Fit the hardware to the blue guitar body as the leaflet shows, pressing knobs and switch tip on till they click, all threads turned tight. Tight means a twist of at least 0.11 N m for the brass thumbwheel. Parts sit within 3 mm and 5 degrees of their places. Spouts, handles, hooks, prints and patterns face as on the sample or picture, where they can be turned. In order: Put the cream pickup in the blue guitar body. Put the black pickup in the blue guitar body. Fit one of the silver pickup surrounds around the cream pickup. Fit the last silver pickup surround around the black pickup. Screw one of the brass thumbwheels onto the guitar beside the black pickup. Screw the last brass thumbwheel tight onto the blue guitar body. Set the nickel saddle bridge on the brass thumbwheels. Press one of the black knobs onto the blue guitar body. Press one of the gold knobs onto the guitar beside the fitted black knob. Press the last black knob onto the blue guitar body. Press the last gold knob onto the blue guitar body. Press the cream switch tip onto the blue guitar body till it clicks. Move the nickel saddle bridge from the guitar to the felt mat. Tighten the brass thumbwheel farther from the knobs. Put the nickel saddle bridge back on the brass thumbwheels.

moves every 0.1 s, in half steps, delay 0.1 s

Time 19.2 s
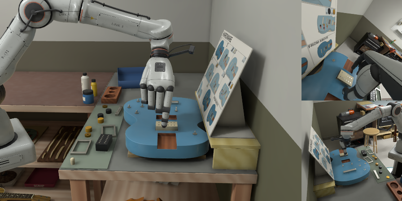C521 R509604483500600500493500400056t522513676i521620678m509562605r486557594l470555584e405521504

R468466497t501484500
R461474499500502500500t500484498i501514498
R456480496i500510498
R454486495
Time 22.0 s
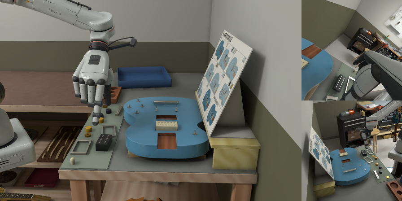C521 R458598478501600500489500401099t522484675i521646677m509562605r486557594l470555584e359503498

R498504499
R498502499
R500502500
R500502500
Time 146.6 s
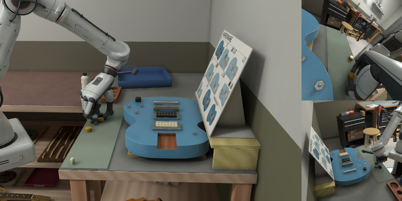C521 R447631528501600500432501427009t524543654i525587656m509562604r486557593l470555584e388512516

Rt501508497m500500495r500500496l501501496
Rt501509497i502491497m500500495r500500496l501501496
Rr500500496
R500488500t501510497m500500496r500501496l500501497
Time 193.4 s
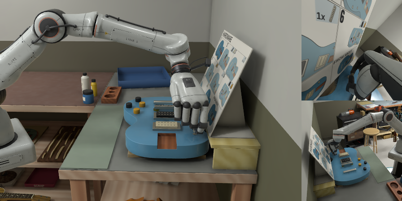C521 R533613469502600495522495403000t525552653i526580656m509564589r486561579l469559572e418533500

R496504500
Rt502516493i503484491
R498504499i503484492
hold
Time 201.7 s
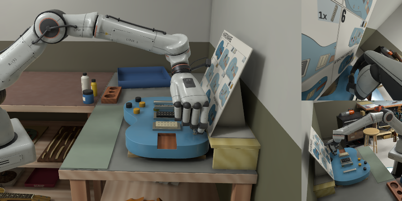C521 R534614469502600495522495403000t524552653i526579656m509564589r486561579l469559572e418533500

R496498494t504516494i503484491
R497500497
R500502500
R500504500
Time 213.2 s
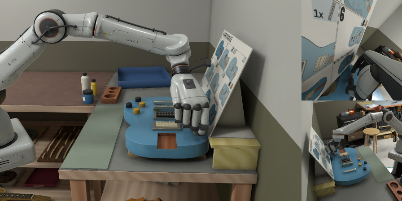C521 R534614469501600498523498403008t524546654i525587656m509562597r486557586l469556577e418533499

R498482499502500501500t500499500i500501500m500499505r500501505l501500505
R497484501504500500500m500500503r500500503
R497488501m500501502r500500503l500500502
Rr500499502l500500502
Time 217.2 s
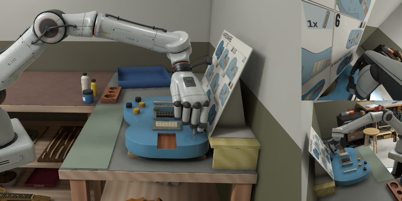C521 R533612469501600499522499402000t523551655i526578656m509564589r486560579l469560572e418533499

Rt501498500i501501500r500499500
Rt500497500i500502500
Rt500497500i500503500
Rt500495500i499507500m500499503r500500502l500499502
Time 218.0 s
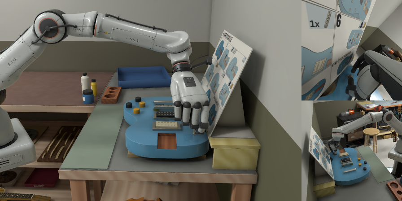C521 R533612469501600499522499402008t524546655i525587656m509562597r486558585l469558577e418533499

R497474501t501499499i500502500m500500503r500500503l501499503
R498458499t500493500i499507500m500499505r500500503l501500502
R494448499t499487501i498512500l501500502
R479432498t499488502i499511500m500500503r500500503
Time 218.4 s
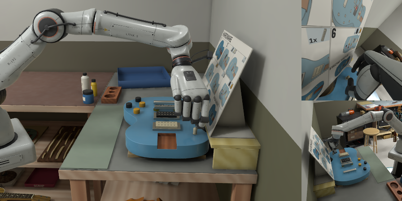C521 R533606470501600499522499402014t524542655i524592656m509561603r486557590l470556583e418532499

R462418497t499492501i499507500r500500503l500499501
R450412496t500498499
R445414496
R442420497t500500499
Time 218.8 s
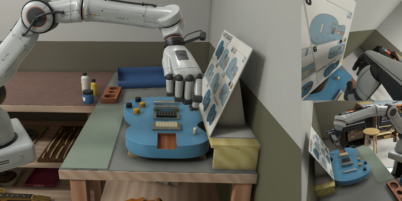C521 R525589469502600499522499402028t523532655i523601656m509562605r486557593l470555584e410525498

R441428496
R441458496501502503500
R448490495
R468512497
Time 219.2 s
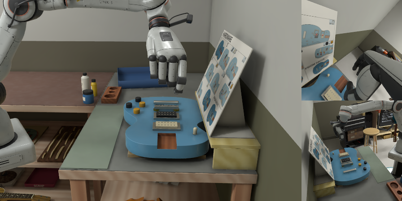C521 R513577468502600500521499402028t523532655i523601656m509562605r486557593l470555584e398516498

R487518501
R497516501
R498510499
R498506499
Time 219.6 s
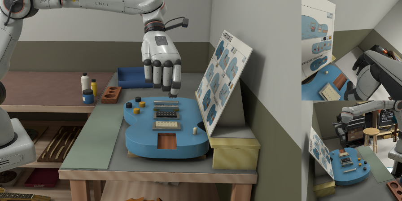C521 R511581468501600499521499402028t523532655i523601656m509562605r486557593l470555584e395514498

hold
R497500501
hold
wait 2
R497498512500502500500t501508500i501494500
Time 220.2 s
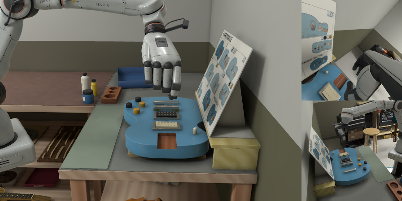C521 R511582468501600499521499402028t523532655i523601656m509562605r486557593l470555584e395514498

R499498528500504500500t501514500i501489500
R503498554500506500500t501513500i501488500
R504498576500508500500t500500499i500499499
R505498594500510500500t501505497i501493497m500500497r499500497l501501498
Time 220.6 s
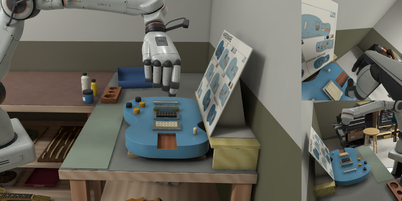C521 R511582474501600500518500402012t524544655i524592657m509562605r486557594l470555584e397515500

R505500600500512500500t500497500i500496500m500500501r499500500l501500500
R506500603500512500500t500501501i500497501r500500501
R505500605500512500500t500501502i500499502
R506500603502512501500t501508498i501492497m500501498r500500499l500500499
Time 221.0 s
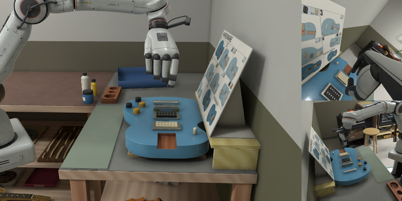C521 R513581495501600499510499400010t524543654i525588656m509561605r486557593l470555584e402519507

R506506598502510501500t500501500i500499500m500501500r500500501l500500501
R506534583502510501500t499500500r500500501l500500501
R504562563502512501500t499498501r500500501
R502574531502510501500
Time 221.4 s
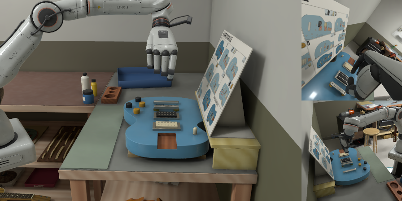C521 R514584516502600499501499400006t524547654i525586656m509562605r486557594l470555585e410528517

R499564508502508501500
R497546497
R497530497503504499500
R499516497
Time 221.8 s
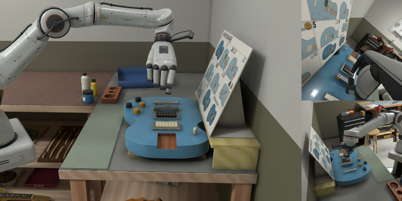C521 R515598520501600499495499400007t524547654i525587657m509562605r486557594l470555585e414532519

R499510497500500500500
R498506499
hold
hold
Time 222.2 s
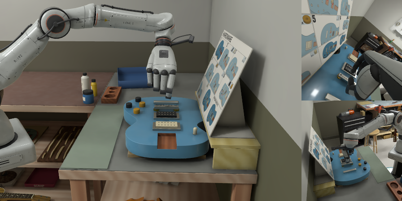C521 R515602520501600499494499400007t524547654i525587657m509562605r486557594l470555585e414532519

hold
R498508499
R498518499
R498528499
R499530497
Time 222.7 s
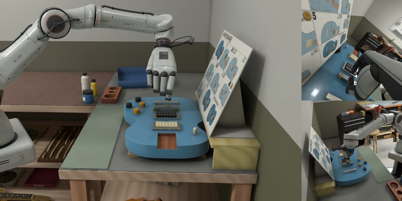C521 R515604520501600499494499400007t524547654i525587657m509562605r486557594l470555585e414532519

R498526499
R498520499
R498516499
R498514499t500504500i500497500
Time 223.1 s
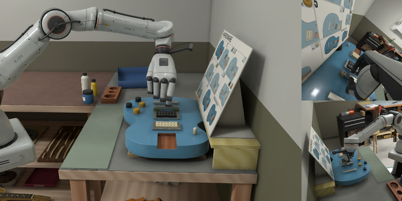C521 R515610520501600499494499400007t524547654i525587657m509562605r486557594l470555585e415533520

R496510498t501506500i501495500
hold
Rt500503500i500495500
Rt500498500i500495500
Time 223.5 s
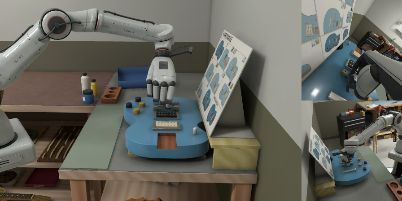C521 R515612520501600499494499400000t525551655i526583657m509562605r486557594l470555585e415533520

Rt500500499i500498499m499500499r500500499l500500499
Rt501503498i501498498m500500496r500500496l501501497
Rm500499495l501501496
Rt500506498i500496498m500500495r500500496l501501496
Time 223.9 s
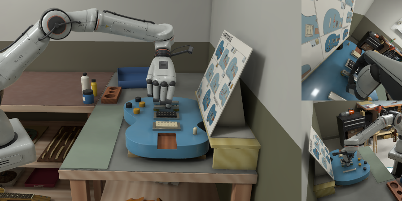C521 R515612520501600499494499400000t524550654i526581657m509562604r486557593l470555584e415533520

Rm500500495r500500496l500500496
Rt501506498i501495498m500500496r500500496l500501497
Rt501507497i501494497m500500496r500501496l500501497
R498494499i501493497m500500496r500501496l501501497
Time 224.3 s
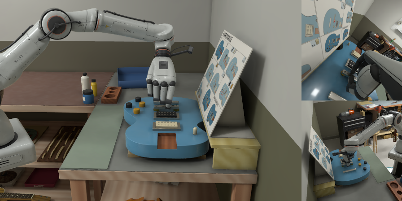C521 R515612520501600499494499400000t524551655i526581657m509562597r486557587l470556579e415533520

R498490499t501508497m500500496r500501496l500501497
R500484500m500501496r499501497l500501497
R498482499
R498484499t501508496m500501497r499502498l500501498
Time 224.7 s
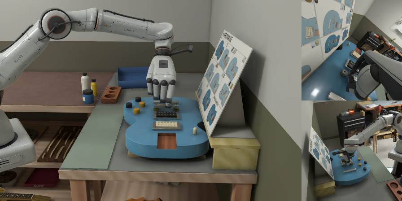C521 R515610520501600499494499400000t524551655i526581657m509562592r486558582l469558575e415533519

R498486499
R498490499
Rr500502498
hold
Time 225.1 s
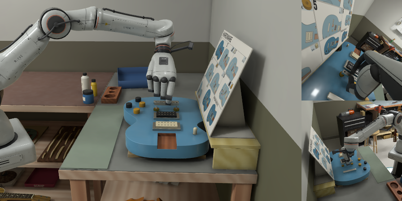C521 R515608520501600499494499400000t524551655i526581657m509563589r485560581l469559573e414532519

hold
R498488499
R494476499500498500500
R471474503500494500500
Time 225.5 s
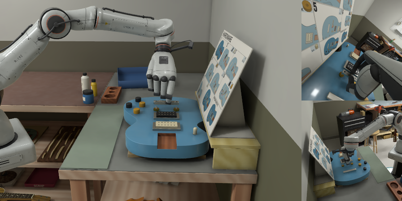C521 R515606520501600499494499400000t524551655i526581657m509563589r486561579l469559573e414532519

R444480509500490500500
R419486515501488498500
R403492517500486500500
R397496517500486500500
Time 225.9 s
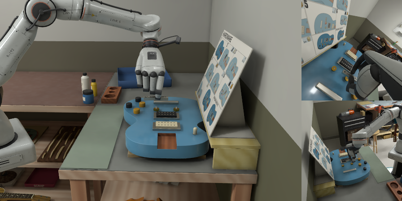C521 R502603522502600500502500400000t524551655i526581657m509563589r486561579l469559573e403522518

R397498517499484502500
R399498517499484502500
R399498517499486502500
R399498517499486502500
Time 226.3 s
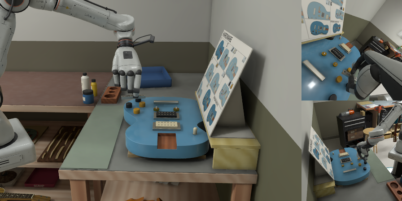C521 R480603526503600500514500401000t524551655i526581657m509563589r486561579l469559573e383510513

R397500517501486503500
R400510516500486504500
R409524513500486504500
R437552510499484502500
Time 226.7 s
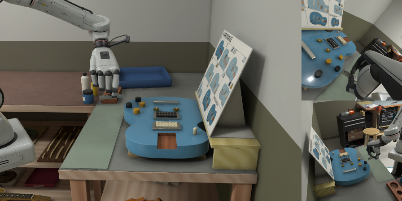C521 R458605530502600500525499403000t524551655i526581657m509563589r486561579l469559573e366504507

R465576505499486502500
R484578502501488503500
R496562500501490503500
R501542498
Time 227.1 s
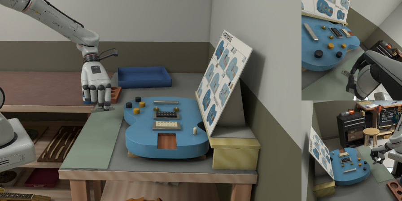C521 R451620531502600500535499406000t524551655i526581657m509563589r486561579l469559573e363504506

R501528498502496501500
R499516497
R499508497
R500504500
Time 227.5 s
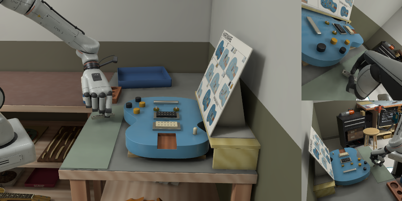C521 R451626531501600500538500407000t524551655i526581657m509563589r486561579l469559573e366504508

R500502500
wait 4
R499500497
hold
hold
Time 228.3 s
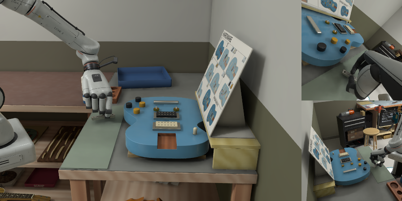C521 R451627531501600500538500407000t524551655i526581657m509563589r486561579l469559573e366505508

R501498498
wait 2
R498500499
R498502499
R500506500
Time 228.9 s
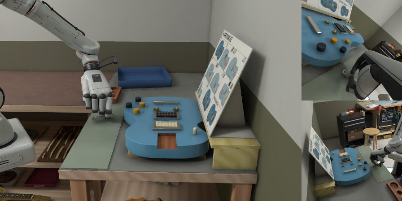C521 R451627531501600500538500407000t524551655i526581657m509563589r486561579l469559573e366505508

R501508498
R501508498
R499506497
R498506499
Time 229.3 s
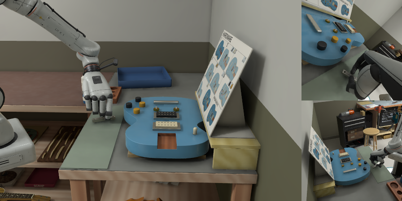C521 R451629531501600500538500407000t524551655i526581657m509563589r486561579l469559573e367505509

R498506499
R500506500
R498498499
hold
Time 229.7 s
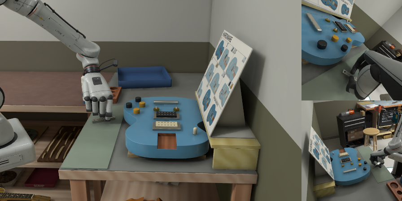C521 R451630531501600500538500407000t524551655i526581657m509563589r486561579l469559573e368505509

hold
R501500498
hold
hold
Rt501506497i501494497
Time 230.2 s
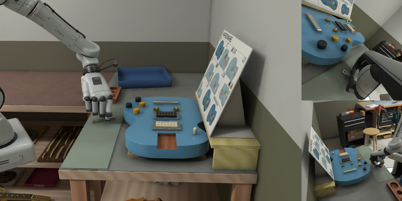C521 R451630531501600500538500407000t524551655i526581657m509563589r486561579l469559573e368505509

R500502500t500502499i500498499
Rt500499500i500501500
Rt500498500i500502500
Rt500498500i500503500
R499498497t500497500i499503500
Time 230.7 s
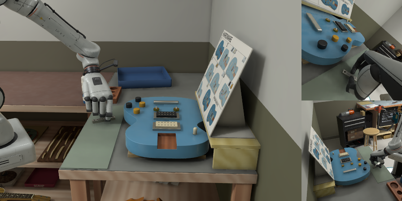C521 R451630531501600500538500407002t524550655i526582657m509563589r486561579l469559573e368505509

R499486497t500497500i499504500m500499504r500499502l500499502
R498472499t500498500m500499508r500500505l500499504
R500454500t500497500i499504500m500499508r500499506l501498504
R504440500t500497500i500503500m500500509r500495507l501498508
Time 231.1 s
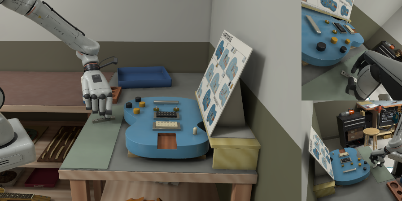C521 R451626531501600500538500407006t524547655i525587657m509562595r486561583l468558575e366505508

R519430495500496500500m500500503r500496506
R543430492500490500500m500500503r500499506l500500504
R571448487500484500500m499500503r500501505l501500502
R597468483498478499500r500500503l501500502
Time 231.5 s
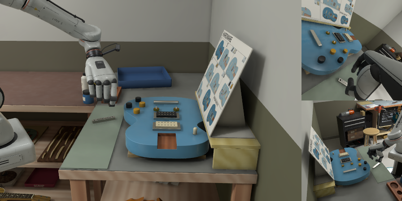C521 R458612530501600501542500409010t524544655i525589657m509562601r486557591l469556582e362504504

R606482482498476499500m500500503r500500502
R606482480501474498500m500500503l501499501
R606480480501474498500m500500502
R606480480499474497500
